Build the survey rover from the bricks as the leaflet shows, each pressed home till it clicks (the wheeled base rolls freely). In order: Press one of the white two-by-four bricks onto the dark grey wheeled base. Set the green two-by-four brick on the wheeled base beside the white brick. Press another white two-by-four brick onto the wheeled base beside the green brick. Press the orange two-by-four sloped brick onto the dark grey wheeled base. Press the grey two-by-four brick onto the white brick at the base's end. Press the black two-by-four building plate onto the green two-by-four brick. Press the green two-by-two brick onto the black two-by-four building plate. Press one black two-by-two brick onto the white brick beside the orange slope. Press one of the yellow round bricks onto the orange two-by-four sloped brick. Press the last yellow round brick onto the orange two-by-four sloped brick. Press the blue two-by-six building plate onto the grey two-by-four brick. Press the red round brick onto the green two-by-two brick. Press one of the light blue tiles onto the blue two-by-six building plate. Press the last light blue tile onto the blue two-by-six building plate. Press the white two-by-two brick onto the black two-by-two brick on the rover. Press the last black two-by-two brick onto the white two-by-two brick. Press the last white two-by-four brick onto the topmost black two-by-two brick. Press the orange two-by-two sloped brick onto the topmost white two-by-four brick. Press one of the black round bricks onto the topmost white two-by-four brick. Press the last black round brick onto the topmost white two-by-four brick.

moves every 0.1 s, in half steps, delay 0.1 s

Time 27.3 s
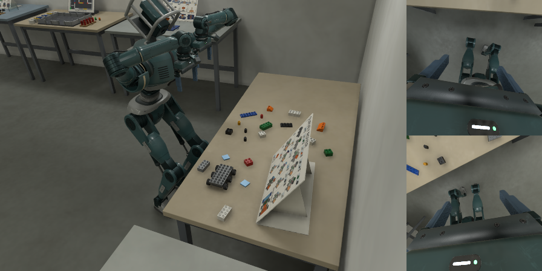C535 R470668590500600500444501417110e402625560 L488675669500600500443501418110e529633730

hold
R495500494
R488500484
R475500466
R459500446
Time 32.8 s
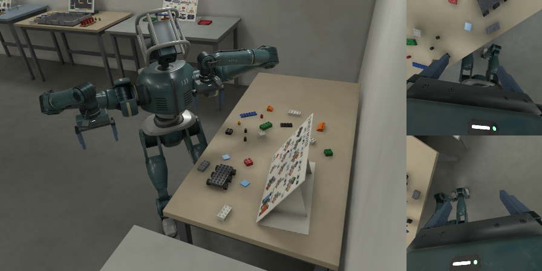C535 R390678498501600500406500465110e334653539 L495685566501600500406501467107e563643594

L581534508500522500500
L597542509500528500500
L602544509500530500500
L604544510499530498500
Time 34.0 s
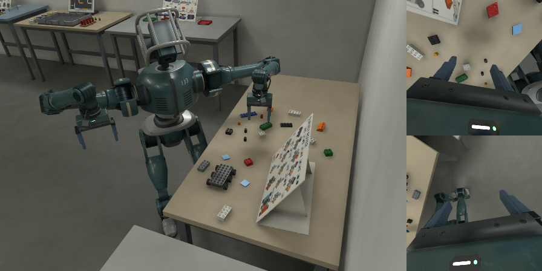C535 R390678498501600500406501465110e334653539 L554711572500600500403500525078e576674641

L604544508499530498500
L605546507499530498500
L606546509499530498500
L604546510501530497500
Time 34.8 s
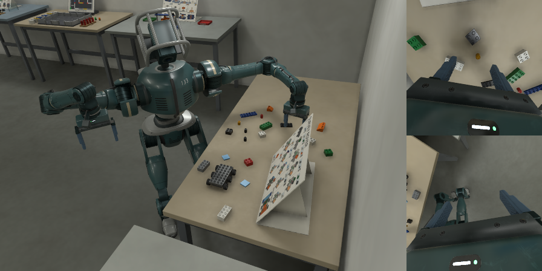C535 R390678498501600500406500465110e334653539 L597729576500600501423499564078e574676647

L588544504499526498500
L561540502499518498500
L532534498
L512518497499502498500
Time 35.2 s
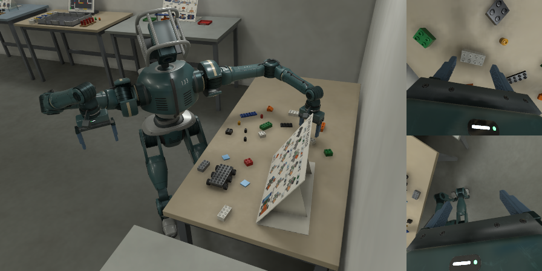C535 R390678498501600500406500465110e334653539 L615739578499600501435499576078e576678642

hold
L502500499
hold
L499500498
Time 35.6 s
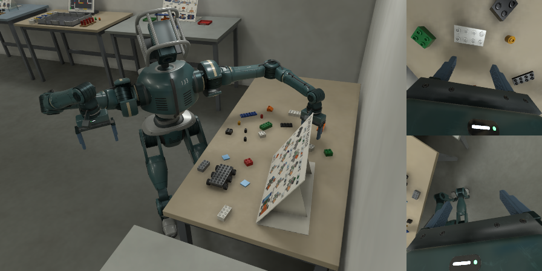C535 R390678498501600500406500465110e334653539 L616741578500600500436500577078e576678641

L491498486
L485498474500498500500
L481500469500496500500
L482500471498496501500
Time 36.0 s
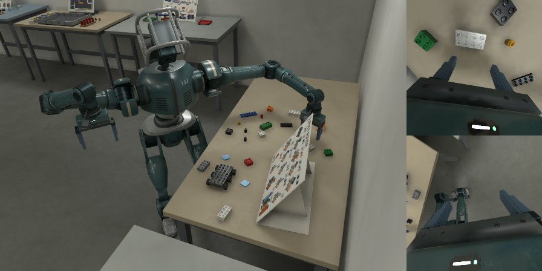C535 R390678498501600500406500465110e334653539 L615741575500600500435500576078e576678639

L487500482
L497500493500498500500
L500500500
hold
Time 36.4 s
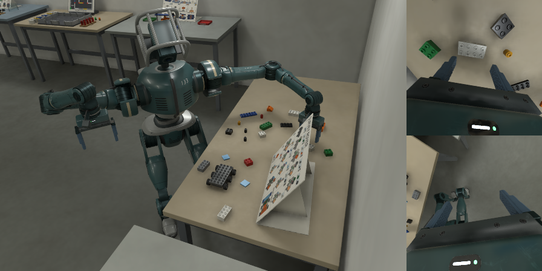C535 R390678498501600500406500465110e334653539 L612741572500600500434500575078e577678637

L500498500
L499488498
L497482495
L492492479500494500500
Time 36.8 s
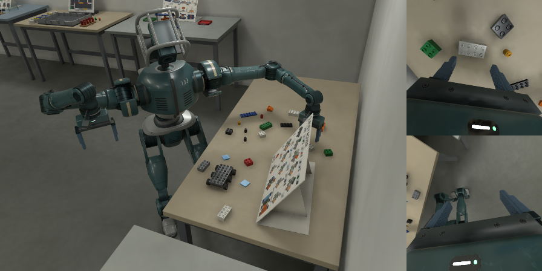C535 R390678498501600500406500465110e334653539 L612739571500600500433500575078e576678637

L487508464500490500500
L490520469500492500500
L495522485500496500500
L498514496
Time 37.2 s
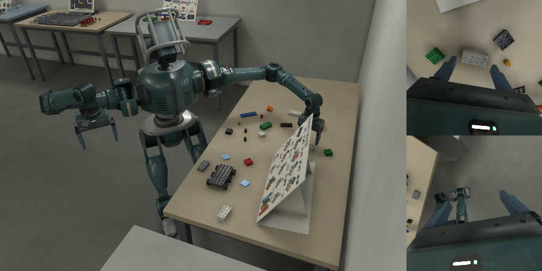C535 R390678498501600500406500465110e334653539 L610741566500600500430500571078e577679633

hold
hold
L498508501
L498516501
L498528501
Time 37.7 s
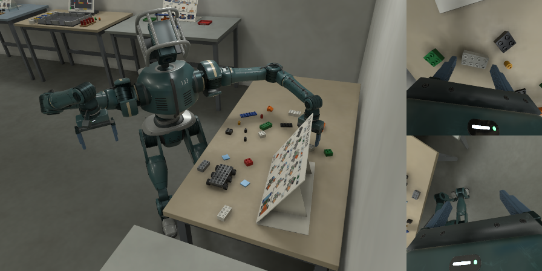C535 R390678498501600500406500465110e334653539 L610743565500600500429500571078e577679632

L498532501
L498528501
L500518500
L500508500
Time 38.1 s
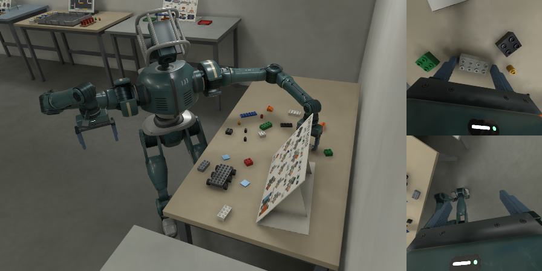C535 R390678498501600500406500465110e334653539 L610749566500600500429500571078e577680632

L500504500
hold
L500500500500500500460
L500500500500500500460
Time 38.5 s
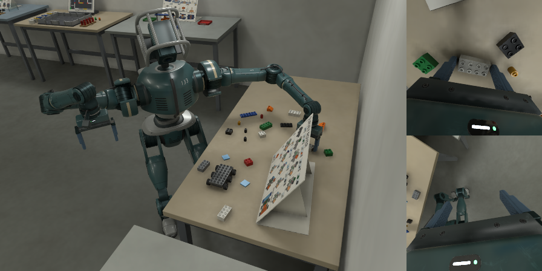C535 R390678498501600500406500465110e334653539 L610750566500600500429500571078e577681632

L500500500500500500460
L500500500500500500460
L500500500500500500490
L500500500500500500490
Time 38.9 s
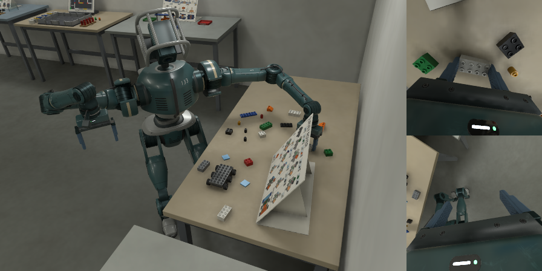C535 R390678498501600500406500465110e334653539 L610750566500600500429500571063e577681632

L500500500500500500490
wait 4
L500486500
L500466500
L500436500
L500412500
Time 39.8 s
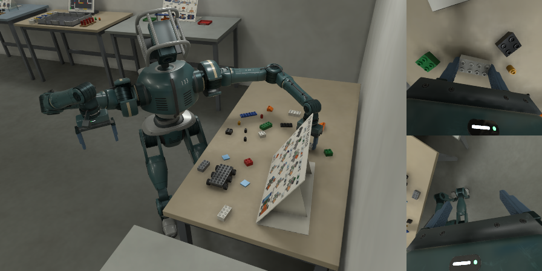C535 R390678498501600500406500465110e334653539 L610747566500600500429500571063e577680632

L500398500
L502392499
L502390499
L499390498
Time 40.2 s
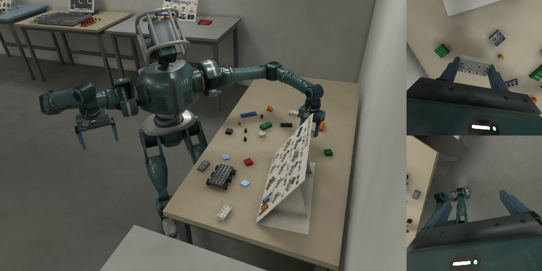C535 R390678498501600500406500465110e334653539 L610729566500600500430500571063e577677633

L499390498e500474478
L499392498e500470473
L500406500
L500420500
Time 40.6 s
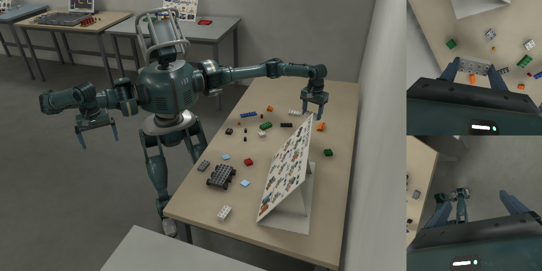C535 R390678498501600500406500465110e334653539 L610703566500600500430500571063e577672629

L496430497e496460482
L471450485500498500500e496458491
L441470468500494500500e496472495
L419504456500492500500
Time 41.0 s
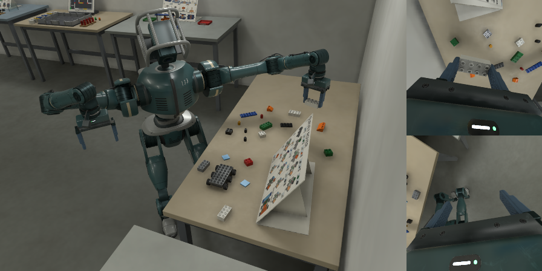C535 R390678498501600500406500465110e334653539 L607688564500600500429500571063e577665625

L411528454501492502500
L407542454499492503500
L408542451499492503500
L408542451498492501500
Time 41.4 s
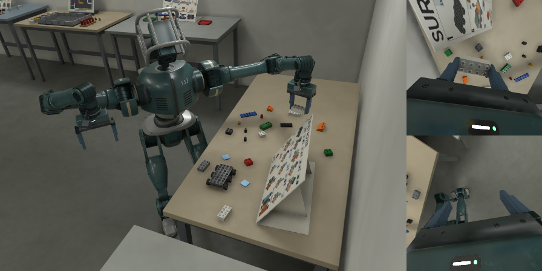C535 R390678498501600500406500465110e334653539 L590692555500600500425500566063e577665624

L406542452498492501500e498496468
L406542452498492501500e496494464
L408540451499492503500e495496452
L409542453501492502500e493498448
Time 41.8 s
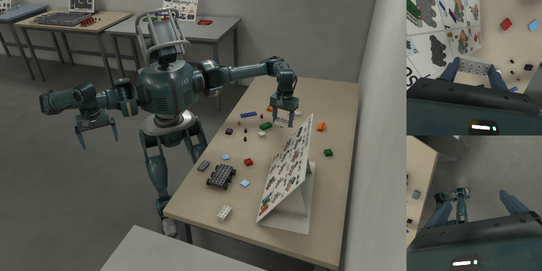C535 R390678498501600500406500465110e334653539 L570701545501600500421501562063e577665617

L406542452500492500500e489498441
L406542452500492500500e487498440
L409538453498492501500
L409540453498492501500
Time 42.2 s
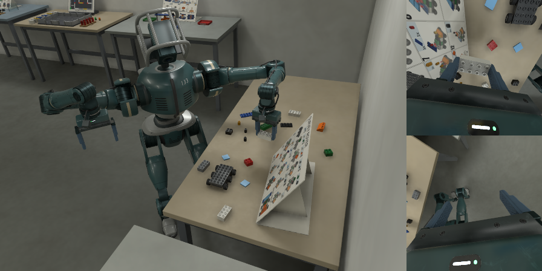C535 R390678498501600500406500465110e334653539 L550710535501600501418500557063e574665605

L409540453498492501500
L409540453501492502500
L409540453500492500500e462506425
L411542452500494500500e455504424
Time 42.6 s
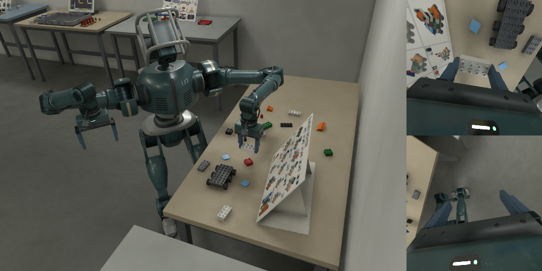C535 R390678498501600500406500465110e334653539 L531718525500600501414500552063e569666589

L409540453498494501500e448508423
L409540453498492501500e446514428
L411542452498492501500e440516431
L419546456498492501500
